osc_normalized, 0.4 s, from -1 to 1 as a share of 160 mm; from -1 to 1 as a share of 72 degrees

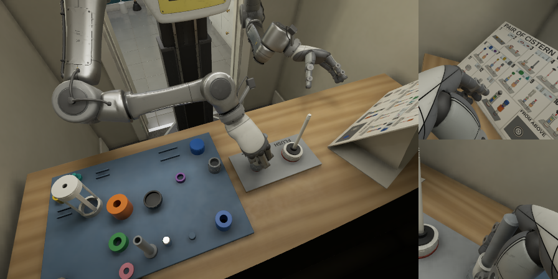R 559 41 77, -2 29 -96, 99 14 2, 24, tips 15 29 134, 25 68 136, 7 70 136, -11 46 60. L 399 361 133, 89 -6 -46, -7 -100 0, 104, tips 9 10 133, 25 -112 135, 6 -113 135, -11 -113 131. Base. Camera 845 -191 600, -59 18 -79, 33 94 -3

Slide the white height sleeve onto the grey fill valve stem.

[0.000, 0.000, 0.000, 0.000, 0.000, 0.000, 0.31, -0.007, -0.029, -0.001, 0.001, 0.055, 0.001, 0.000, 0.044, 0.000, 0.000, -0.001, 0.034, 0.000, 0.000, 0.000, 0.000, 0.000, 0.000, -1.00, 0.000, 0.000, 0.000, 0.000, 0.000, 0.000, 0.000, 0.000, 0.000, 0.000, 0.000, 0.000, 0.000, 0.000, 0.000]
